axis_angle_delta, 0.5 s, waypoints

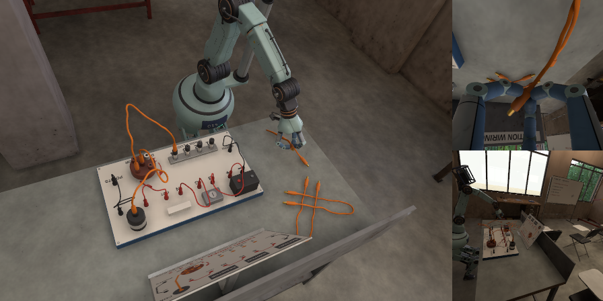R 482 114 127, 40 15 -91, 20 95 25, 9, tips 0 -16 132, 9 8 130, -6 9 130. Base. Camera 1004 -530 1047, -52 33 -79, 43 90 10

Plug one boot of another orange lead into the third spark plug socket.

position: 0.4 -3.1 13.7; rotation: 0.52 -0.61 -0.60 23.0; gripper: 0.0; thumb: 0.0 1.4 -0.9; index: -1.2 -1.1 -1.1; middle: 0.8 -1.3 -1.0
base: 0.0 0.0 0.0
